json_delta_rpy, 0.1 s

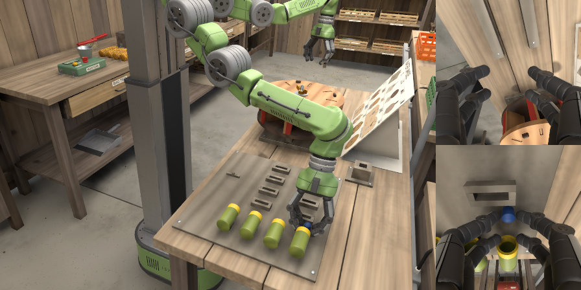R 576 -386 833, 0 -34 -94, 100 0 0, 19, tips 18 -17 147, 18 18 147, -18 18 146, -18 -18 147. L 399 443 1007, -4 -13 -99, 94 -34 0, 50, tips 18 33 147, 18 -33 147, -18 -33 146, -18 33 147. Base. Camera 632 -1011 1414, -37 77 -52, 90 44 1

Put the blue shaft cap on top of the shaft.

{"right": {"grip": 0.09, "middle": {"middle_x": 0.0, "middle_y": -1.1, "middle_z": 0.0}, "ring": {"ring_x": 0.0, "ring_y": 1.3, "ring_z": 0.0}}, "left": {"grip": 0.40}}
